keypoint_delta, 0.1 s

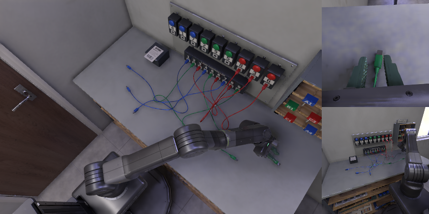R 438 1090 220, 62 65 -43, -58 1 -82, 27. Base. Camera 1145, -11 90 43, 99 12 0

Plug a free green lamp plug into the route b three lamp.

R517509500485509483476508490 B500500500
